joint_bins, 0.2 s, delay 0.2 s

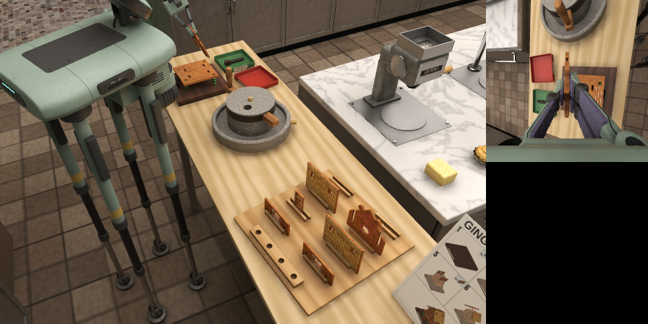R joints -95 102 42 113 40 102 72, 508 110 299, 19 -42 -89, -89 31 -34, 7. Torso joints 619. Base. Camera -467 -1137 1045, 51 52 -69, 68 -73 -5

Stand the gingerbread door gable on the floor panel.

109 124 144 133 129 127 155 0 127 128 128 128
